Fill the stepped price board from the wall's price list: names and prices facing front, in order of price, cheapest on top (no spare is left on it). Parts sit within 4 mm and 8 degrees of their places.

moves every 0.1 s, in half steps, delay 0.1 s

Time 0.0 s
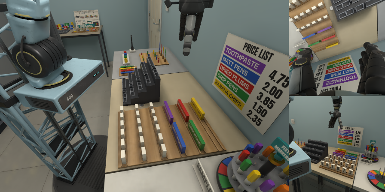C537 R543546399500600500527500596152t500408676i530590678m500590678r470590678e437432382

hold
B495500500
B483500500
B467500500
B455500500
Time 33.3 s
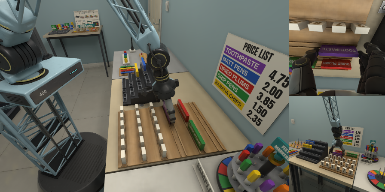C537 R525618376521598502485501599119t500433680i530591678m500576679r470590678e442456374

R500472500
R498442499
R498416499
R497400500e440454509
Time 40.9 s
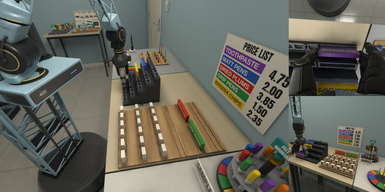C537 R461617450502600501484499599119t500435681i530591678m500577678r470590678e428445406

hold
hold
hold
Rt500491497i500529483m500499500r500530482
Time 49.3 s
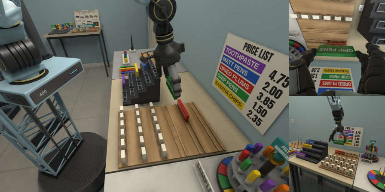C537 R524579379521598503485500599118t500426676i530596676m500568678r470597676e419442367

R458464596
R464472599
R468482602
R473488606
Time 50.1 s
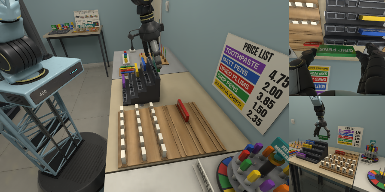C537 R511571424521598503485500599118t500426676i530596676m500568678r470597676e409435386

R484504609
R483506606
R485504597
R486502586
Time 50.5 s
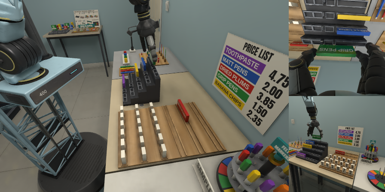C537 R507572447520598503485500599118t500426676i530596676m500568678r470597676e413436395

R490502561
R493502535
R497500513
hold
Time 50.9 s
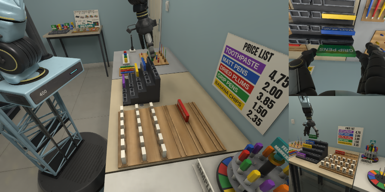C537 R505573459520598503485500599118t500426676i530596676m500568678r470597676e416437400

R500498500
hold
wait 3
R500508500
R500518500503500500500
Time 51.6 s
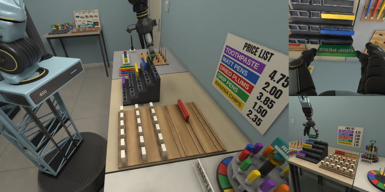C537 R505573459520598503485500599118t500426676i530596676m500568678r470597676e416437400

R500522500
R498518499
R498516499500498500500
R500514500
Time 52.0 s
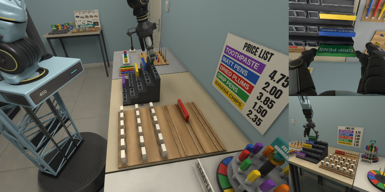C537 R505577459520598504485499599118t500426676i530596676m500568678r470597676e418439400

R500512500
R500510500
R500508500
R500506500
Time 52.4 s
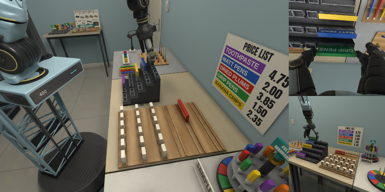C537 R505580459520598505484499599118t500426676i530596676m500568678r470597676e419439401

R498504499
hold
hold
hold
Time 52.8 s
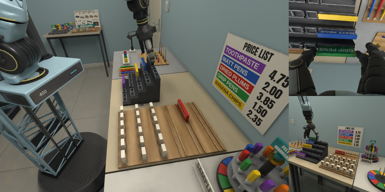C537 R505581459520598504484499599118t500426676i530596676m500568678r470597676e420440401

Rt500510502i500499500m500485501r500500499
Rt500503501m500495501r500500499
Rt500499500i500501500m500501500r500501500
Ri500501500r500501500
Rt500499500m500501500
hold
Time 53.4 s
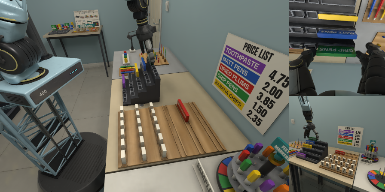C537 R505581459520598504484499599122t500425676i530596676m500570678r470598676e420440401

Rt500497500m500503500
hold
Ri500503498r500503498
Rt500497500i500515491m500505500r500515491
R500498500i500517490r500520488
R500486500i500516490
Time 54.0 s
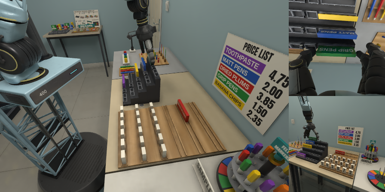C537 R505581459520598505484499599129t500421676i530600674m500573678r470601674e420440401

R502472497i500515490r500513490
R508458483t500501500i500512491m500501500r500507494
R515452464i500509493
R528464438r500505496
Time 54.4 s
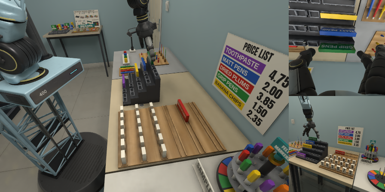C537 R506575458521598505484499599134t500419676i530620661m500577678r470618662e417438399

R540482417i500502498
R547500407r500505496
R547510404r500503497
R544516405i500503498
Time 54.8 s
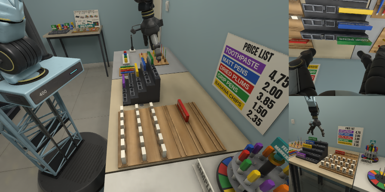C537 R514571441520598505484498599133t500421676i530623659m500577678r470623659e416437392

R545518406r500502498
R545520406498502499500i500502498r500504497
R544522408
R544522408r500502498
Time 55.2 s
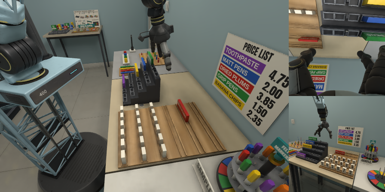C537 R524574421520598505484499599133t500421676i530625657m500577678r470623659e421440383

R545522406498500499500
R543526406
R543530409
R542540414
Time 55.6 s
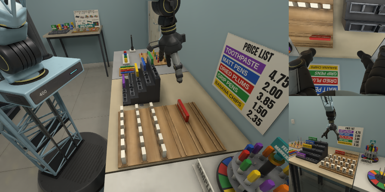C537 R533580400520598504485499599133t500421676i530625657m500577678r470625657e427446374

R540552420
R533568432
R523582447
R513584470498500499500
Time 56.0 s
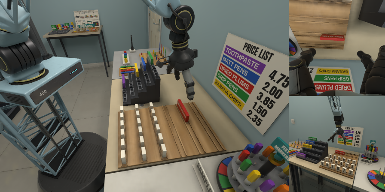C537 R542591383520598504485499599133t500421676i530625657m500577678r470625657e436454364

R506576489
R500556500
R499534502
R498514499
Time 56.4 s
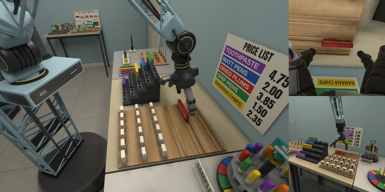C537 R544607379520598504484500599133t500421676i530625657m500577678r470625657e444462362

hold
hold
R499500502
hold
hold
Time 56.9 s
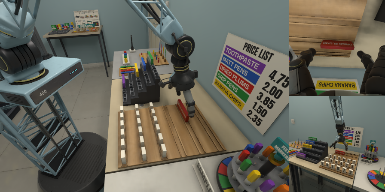C537 R544609379521598503485500599133t500421676i530625657m500577678r470625657e445463362

hold
R498512499
R498526499
R498536499499500502500
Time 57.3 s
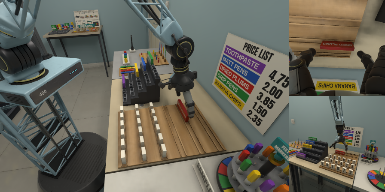C537 R543611379521598503485500599133t500421676i530625657m500577678r470625657e445463362

R500534500e519514512
R499526502
R499514502
R498506499
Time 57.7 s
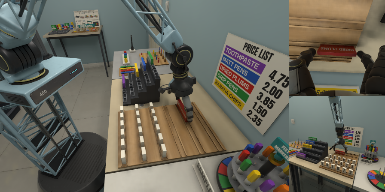C537 R543617379520598503484500599133t500421676i530625657m500577678r470625657e449466364

hold
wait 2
Rt500504500m500497500
Rt500505500m500495500
hold
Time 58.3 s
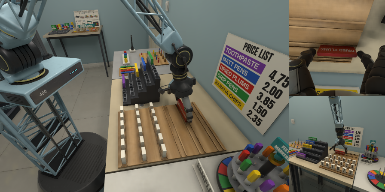C537 R543618379520598503485500599130t500422676i530625657m500576678r470625657e450467364

Rt500503500m500495500
Rt500502500m500495500
Rt500502500m500495500
Rt500499500m500499500
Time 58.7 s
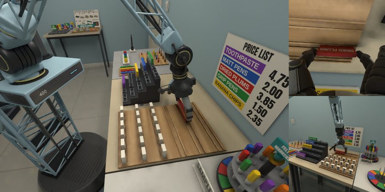C537 R543618379520598503485500599122t500426676i530625657m500571678r470625657e450467364

Rt500504501i500497502m500492501r500497502
Rt500509502i500493506m500485502r500493506
Rt500513502i500493506m500481501r500493506
R500492500i500492506m500482501r500492506
R500480500t500514502i500492506m500480501r500492506
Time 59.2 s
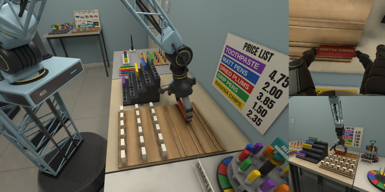C537 R543618379520598503485501599119t500426676i530618662m500568678r470619662e449467364

R500458500t500514501i500492506r500492506
R498430499i500492505r500492505
R497408500i500492505r500492505
R496396502t500513501i500492505r500492505
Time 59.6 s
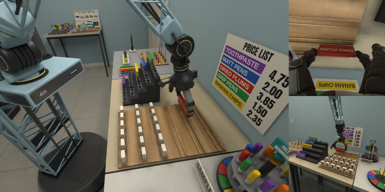C537 R543606379520598503485501599118t500427676i530609669m500569678r470609669e445462364

R486398512i500492505r500492505
R469406524i500492504r500492504
R449420539
R435436548
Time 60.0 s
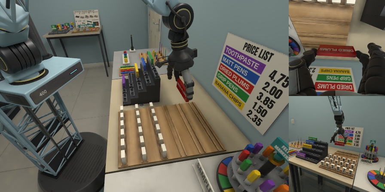C537 R538585383521598503485501599118t500427676i530599675m500569678r470599674e433451366

R424454555i500496501r500496501
R419464558
R415472560
R414478562
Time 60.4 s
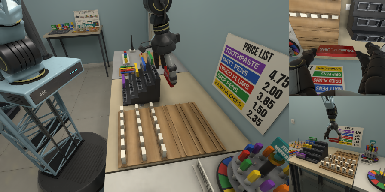C537 R522575395521598502485501599118t500427676i530594676m500569678r470594676e417440374

R415480563
R415480563
R414482562
R415482563
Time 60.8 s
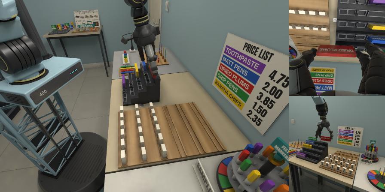C537 R503571408521598502485501599118t500427676i530594676m500569678r470594676e402432383

R417486564
R419494568502500501500
R423506572
R431520573
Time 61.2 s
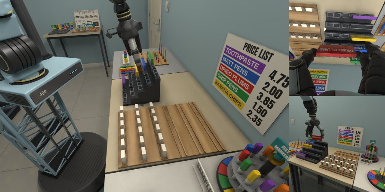C537 R485569423521598503485501599118t500427676i530594676m500569678r470594676e387428391

R445540574
R460560570
R476574567
R485582562e593526507
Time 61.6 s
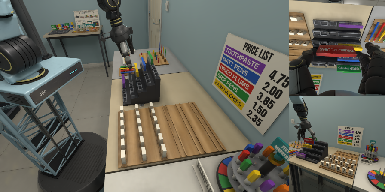C537 R474579438521598503485501599118t500427676i530594676m500569678r470594676e388428395

R490578558500500500500e598530511
R493570551
R494556543
R495538529
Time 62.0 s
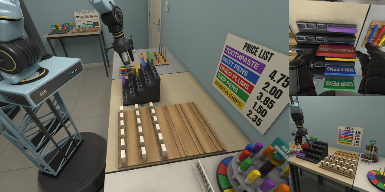C537 R472595451520598502485501599118t500427676i530594676m500569678r470594676e408434399

R497520513
hold
R500500500
R500500500
hold
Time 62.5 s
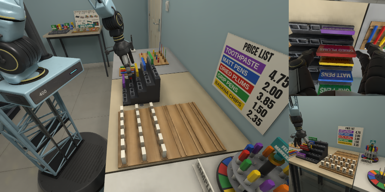C537 R471599454520598502485501599118t500427676i530594676m500569678r470594676e413436403

hold
hold
hold
R497508500503498500500
R496518499
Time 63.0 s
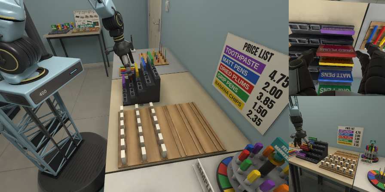C537 R471600454520598503485500599118t500427676i530594676m500569678r470594676e413436403

R497522500503498500500
R497520500
R498516499
R500512497
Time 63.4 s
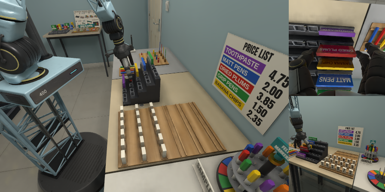C537 R471604454520598505484499599118t500427676i530594676m500569678r470594676e416438405

R500512500
R500512500
R500510500
R500508500
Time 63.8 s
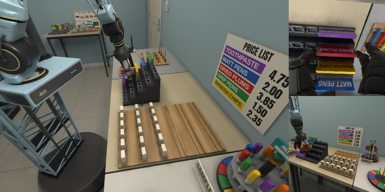C537 R471607454520598505484499599118t500427676i530594676m500569678r470594676e418439406

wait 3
Rt500510502m500485501
Rt500503501m500495501
Rt500499500m500501500
hold
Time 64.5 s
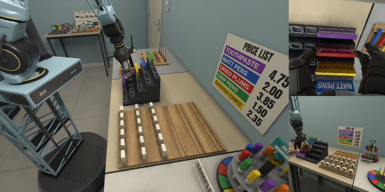C537 R471608454520598505484499599121t500426676i530594676m500570678r470594676e418439407

Rt500499500m500501500
Rt500499500
Rt500497500i500504498m500503500r500504498
Rm500503500
R500498500i500507497m500503500r500507497
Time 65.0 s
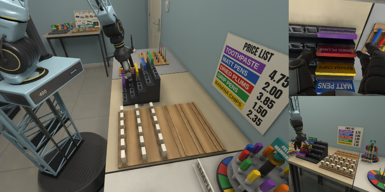C537 R471608454520598505484499599125t500424676i530595675m500572678r470596675e419439407

R500490500t500498501i500516491m500504500r500513493
R498480499i500519489r500520488
R498466499t500499500r500519488
R500458500i500511492r500515490
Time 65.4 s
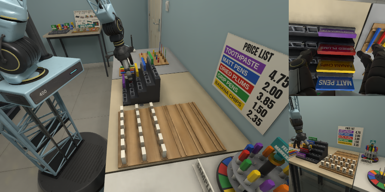C537 R471605454520598505484499599132t500421676i530612666m500576678r470612667e417438406

R500464500i500509493r500509493
R499476502i500508494
Rm500501500
R500496500r500504496
